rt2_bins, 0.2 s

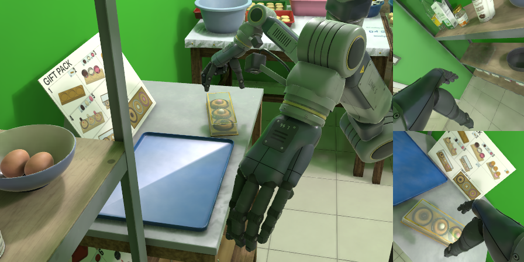R 240 -554 108, 0 -1 -100, 91 -41 0, 94, tips 15 -8 124, 24 101 125, 6 101 125, -10 41 63, -22 40 57. L 593 208 303, 0 0 -100, -94 -34 0, 96, tips 15 12 123, 21 -106 124, 4 -106 125, -13 -107 122, -28 -104 102. Base. Camera 881 632 726, -36 -79 -50, -90 43 -4

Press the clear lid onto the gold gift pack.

0 100 117 141 128 128 128 6 128 128 128 128 128 128 128 128 128 128 128 129 129 127 129 128 128 128 128 128 128 0 128 128 128 128 128 128 128 128 128 128 128 128 128 128 128 128 128 128
